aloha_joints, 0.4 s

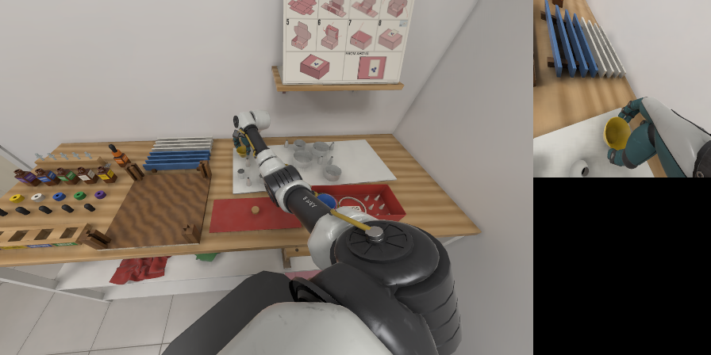R joints 52 19 51 24 -67 -19, 664 -399 49, 0 0 -100, 100 10 0, 57, tips 15 11 125, 24 83 126, 6 83 126, -10 40 65, -21 39 58. Torso joints 359. Base. Camera 69 -55 608, 51 -43 -75, -63 -78 2
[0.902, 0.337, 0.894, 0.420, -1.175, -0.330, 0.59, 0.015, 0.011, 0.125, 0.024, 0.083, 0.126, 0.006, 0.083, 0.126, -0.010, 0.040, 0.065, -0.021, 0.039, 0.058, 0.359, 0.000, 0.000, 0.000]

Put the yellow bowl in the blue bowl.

[0.900, 0.346, 0.991, 0.415, -1.264, -0.294, 0.44, 0.015, 0.018, 0.124, 0.023, 0.080, 0.126, 0.006, 0.078, 0.125, -0.010, 0.040, 0.061, -0.020, 0.040, 0.055, 0.359, 0.000, 0.000, 0.000]
